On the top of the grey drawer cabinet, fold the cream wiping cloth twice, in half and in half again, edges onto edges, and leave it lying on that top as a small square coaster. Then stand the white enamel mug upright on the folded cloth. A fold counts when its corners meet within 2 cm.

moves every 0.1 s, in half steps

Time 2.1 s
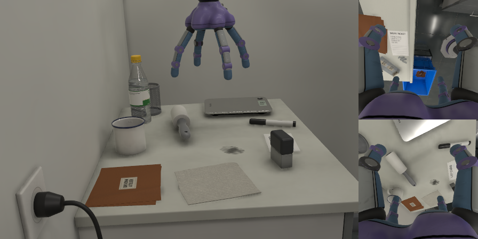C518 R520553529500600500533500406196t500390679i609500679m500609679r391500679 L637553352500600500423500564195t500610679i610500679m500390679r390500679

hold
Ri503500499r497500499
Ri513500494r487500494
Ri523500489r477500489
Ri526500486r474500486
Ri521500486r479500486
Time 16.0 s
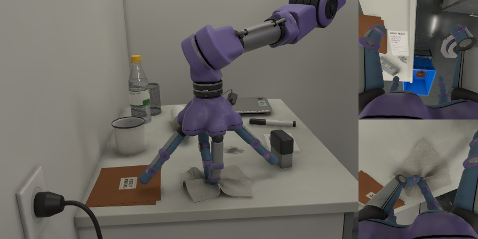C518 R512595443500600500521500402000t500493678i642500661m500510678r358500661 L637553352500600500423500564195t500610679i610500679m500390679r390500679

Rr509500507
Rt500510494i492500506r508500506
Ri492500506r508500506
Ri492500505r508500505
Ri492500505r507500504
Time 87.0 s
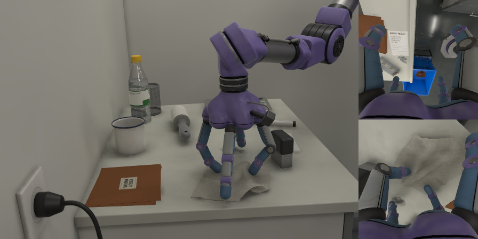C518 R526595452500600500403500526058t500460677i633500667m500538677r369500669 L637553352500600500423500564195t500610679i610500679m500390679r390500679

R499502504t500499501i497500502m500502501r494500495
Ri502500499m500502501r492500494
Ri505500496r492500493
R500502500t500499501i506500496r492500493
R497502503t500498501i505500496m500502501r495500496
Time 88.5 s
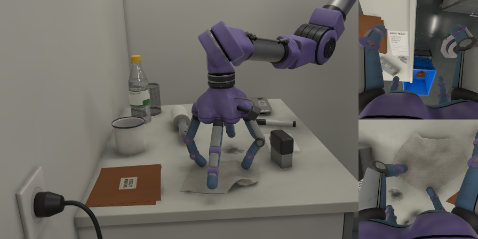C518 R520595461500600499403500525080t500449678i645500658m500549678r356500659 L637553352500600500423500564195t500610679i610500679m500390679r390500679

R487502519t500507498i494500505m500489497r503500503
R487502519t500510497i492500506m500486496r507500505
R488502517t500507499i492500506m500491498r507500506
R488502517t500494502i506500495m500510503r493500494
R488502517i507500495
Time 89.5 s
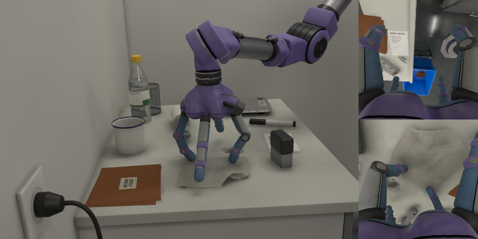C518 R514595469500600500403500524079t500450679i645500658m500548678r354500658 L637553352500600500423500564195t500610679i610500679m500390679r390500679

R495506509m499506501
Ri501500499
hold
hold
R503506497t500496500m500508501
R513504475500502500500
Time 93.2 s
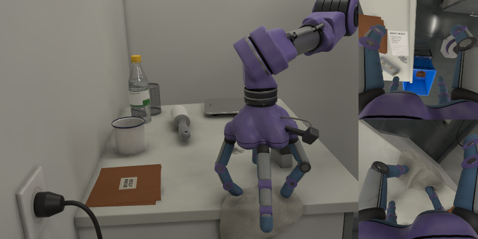C518 R535595425501600500401501512072t500453678i632500668m500545678r368500668 L637553352500600500423500564195t500610679i610500679m500390679r390500679

R500502500t500497500i507500495m500505501r493500495
R500504500t500493500i511500492m500509501r490500492
Rt500492500i510500492m500511501r489500491
Ri507500494m500510501
R500504500500500500500t500497501m500509502
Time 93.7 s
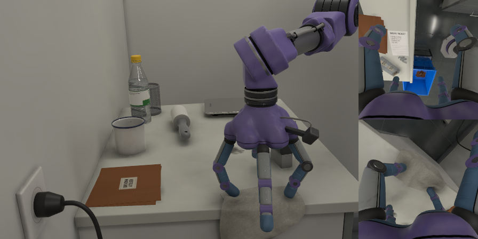C518 R535595425501600500401501512086t500446678i643500660m500551678r356500659 L637553352500600500423500564195t500610679i610500679m500390679r390500679

Rm500508502
R501504498
R501506496500498500500m500506501
R502506494
R501506492
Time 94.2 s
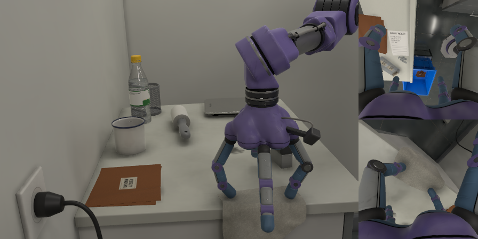C518 R535595424499600500401499511094t500444679i646500658m499557679r354500658 L637553352500600500423500564195t500610679i610500679m500390679r390500679

R501504492m501503501
R502504494500498500500t500501500m502503501
Rt500504499i499500501m501496500r501500501
Rt500507498i493500506m501490498r507500506
Rt500507498m501488498
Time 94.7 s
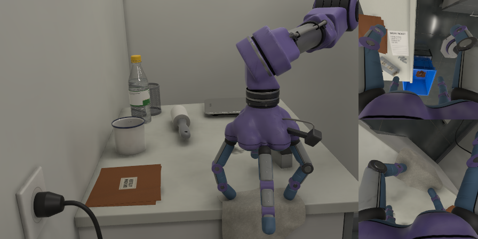C518 R535595423499600500401499511088t500448678i644500659m500555678r356500659 L637553352500600500423500564195t500610679i610500679m500390679r390500679

R503504499i492500506m500493499r508500506
R501502498t500502500i492500506m500498500r508500506
Rt500501501i492500506r508500506
Rt500500501i493500505m500501501r507500505
Ri498500501m500502501r502500501
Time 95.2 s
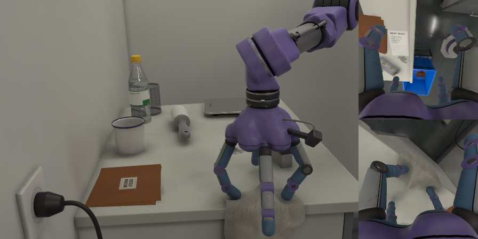C518 R535595422500600500401500510077t500453678i632500669m500549677r368500669 L637553352500600500423500564195t500610679i610500679m500390679r390500679

R499502502t500499501i502500499r498500499
R500502506t500495501i507500495m500505501r493500495
R500502511t500490501i512500491m500509501r489500491
R500504513t500488501i512500490m500510501r488500490
R499504515t500490500m500510501r491500493
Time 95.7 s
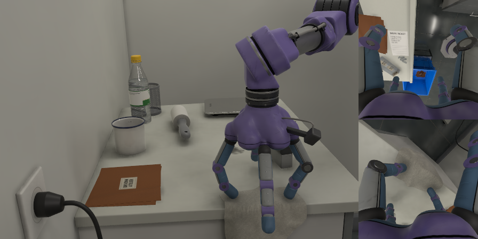C518 R535595424499600500401499510091t500445679i642500661m500555678r359500661 L637553352500600500423500564195t500610679i610500679m500390679r390500679

R499504515t500493500m500508501
R499504515t500495500m500507501
R499504515501500498500
R499504515t500497501
R499504515m499506502
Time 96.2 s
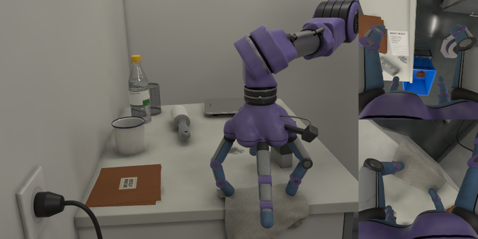C518 R535595427500600500401500510101t500439678i646500657m501559678r354500657 L637553352500600500423500564195t500610679i610500679m500390679r390500679

R499504515
R499506515m499506502
R500506513m498506501
R500506511
Rt500498501m498507501
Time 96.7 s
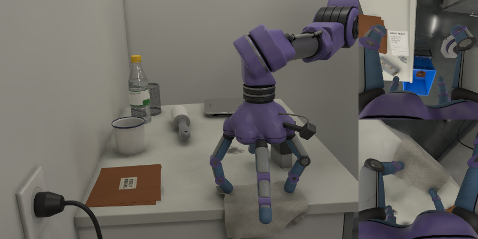C518 R535595430499600500401499510101t500439679i646500657m500560679r354500657 L637553352500600500423500564195t500610679i610500679m500390679r390500679

hold
hold
hold
Rt500497500m499507501
R498506506
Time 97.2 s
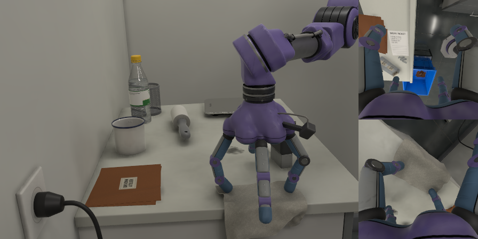C518 R535595430500600500401500510103t500439679i646500657m500561679r354500657 L637553352500600500423500564195t500610679i610500679m500390679r390500679

R493504513
R492504516t500497500m499507501
R491504518
R491504518
R491504518501500498500t500501500m499500500
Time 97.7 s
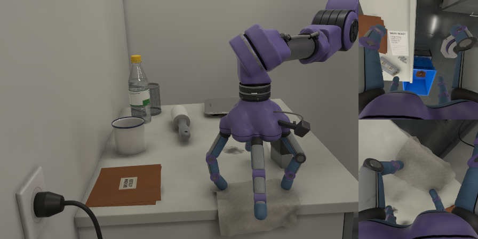C518 R534595433500600500401500510108t500437679i646500657m500564679r354500657 L637553352500600500423500564195t500610679i610500679m500390679r390500679

R491504518t500506499i497500503m500492499r502500502
R491504518t500510498i493500506m500485497r506500505
R491502518t500511498i492500506m500484497r510500508
R492502516501500498500t500507499i492500506m500491499
R492502516t500496501i501500500m500506502r502500502
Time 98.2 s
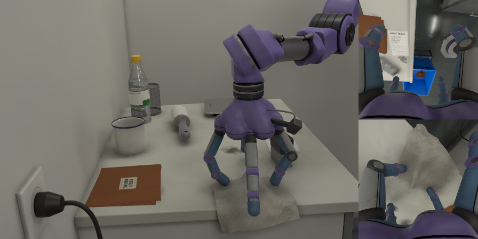C518 R531595437500600500401500510081t500449677i638500664m500548676r363500665 L637553352500600500423500564195t500610679i610500679m500390679r390500679

R492502516t500490502i508500494m500513503r491500493
R492504516t500489502m500514503
R490506516t500492501i504500496m500512502
R493506513m499510501
Ri502500498m499510501
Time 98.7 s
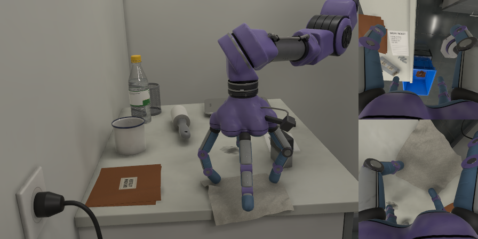C518 R529595441500600500400500510101t500438679i644500660m501558678r356500659 L637553352500600500423500564195t500610679i610500679m500390679r390500679

Rt500497500i503500497m499510501
hold
Ri505500496
Rt500498501m499509502
R495506507501496498500t500496501i503500497m499511502
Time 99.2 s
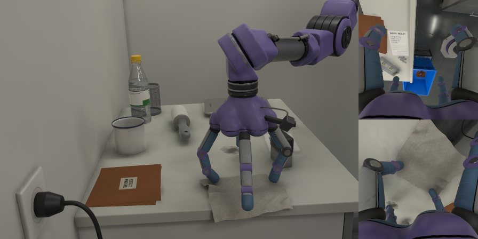C518 R529595441500600500400500510104t500438679i645500659m500561678r356500659 L637553352500600500423500564195t500610679i610500679m500390679r390500679

R485504518501490498500
R476504527501484498500t500495500m499511501
R474504531501482498500t500497500
R475504529501480498500t500503500i499500501m499497500
R475504529501478498500t500511498i495500504m500483498r501500501
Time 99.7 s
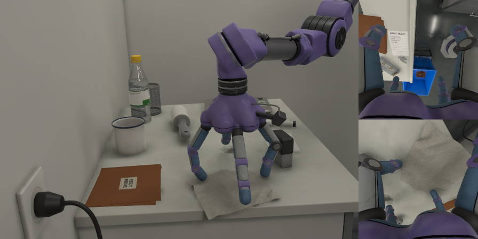C518 R524595447500600500400500496115t500434679i646500657m500568679r356500659 L637553352500600500423500564195t500610679i610500679m500390679r390500679

R473504529501474498500t500521496i493500506m500470494r504500503
R476502527501472498500t500523494i492500506m500467491r508500506
R479500524501470498500t500515497i492500506m500480495r508500506
R480500521500470500500t500506500i492500506m500495500r508500506
R483502517500468500500t500481505i509500493m500526507r491500493
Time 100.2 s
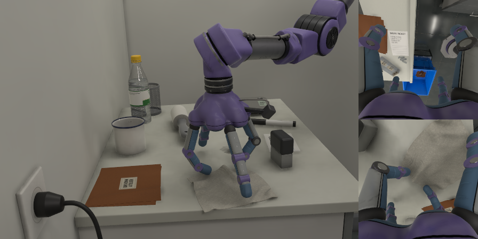C518 R519595453501600501403501474055t500459674i636500665m500534672r364500666 L637553352500600500423500564195t500610679i610500679m500390679r390500679

R483502517500468500500t500477504m500529506r489500491
R483502519500470500500m500523504
R484506522500470500500t500491501m500515502
R485506524501470498500t500498501m499512502
R483504530501472498500m499511501
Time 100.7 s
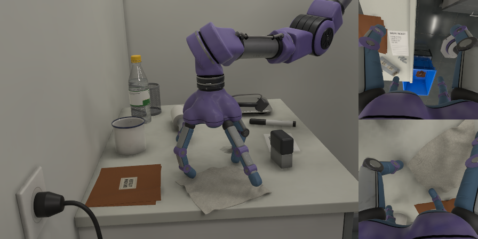C518 R514595458500600500416500445106t500436679i646500658m501561678r354500658 L637553352500600500423500564195t500610679i610500679m500390679r390500679

R482504534501474498500t500501500m499509502
R485504537501478498500
R485504537503482499500m498503501
R485506537503484499500m498500501
R489504530503488499500m498498501
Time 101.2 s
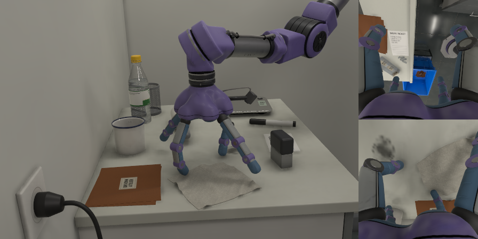C518 R510595467499600500429500430114t500437679i646500658m501570679r354500658 L637553352500600500423500564195t500610679i610500679m500390679r390500679

R495504520m498497500
Rm498496500
Rm499495500
Rm499495500
Rm500494500
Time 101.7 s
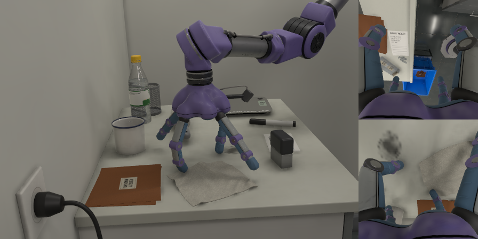C518 R509595469499600500431500428110t500437679i646500658m499566679r354500658 L637553352500600500423500564195t500610679i610500679m500390679r390500679

hold
Rm500496500
hold
R502498501t500498500m501500500
R500484500501500498500
R502460494501504498500t500512500m501487500
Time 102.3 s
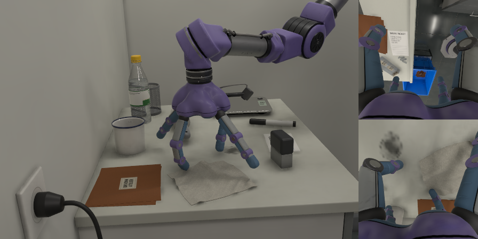C518 R509593469500600500431500428107t500436679i646500658m500562679r354500658 L637553352500600500423500564195t500610679i610500679m500390679r390500679

R505434485501512498500t500512500m500488500
R507434479501522498500t500513500m500487500
R507454479501532498500t500513500m500487500
R506476483503536499500t500513500m500487500
R505486485502536501500t500513500m500487500
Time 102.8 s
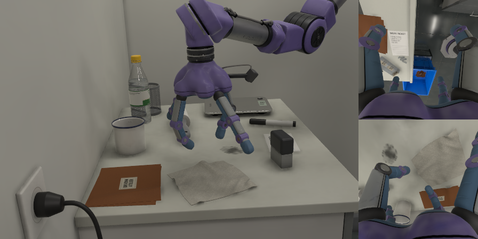C518 R511581465501600501417501444067t500457679i646500658m500543679r354500658 L637553352500600500423500564195t500610679i610500679m500390679r390500679

R505488487500536500500t500513500m500487500
R506492489500538500500t500504498m500495498
R506496489500538500500t500514494i496500503m500480491r505500504
R506496489500536500500t500504499i499500500m500494498r500500501
R504496489500536500500t500514495i496500503m500482492r504500503
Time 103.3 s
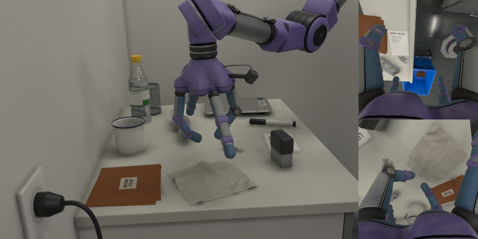C518 R512579462501600501402501478031t500474676i643500660m500524675r356500659 L637553352500600500423500564195t500610679i610500679m500390679r390500679

R504496489500536500500t500519489i494500505m500474484r507500506
R504498489500536500500t500498501i502500498m500502502r498500498
R506500489502536501500t500500501i499500501m500498501r501500501
R506500489502538501500t500489507i505500496m500514510r495500496
R506500489500538500500t500492505i504500497m500513507r496500497
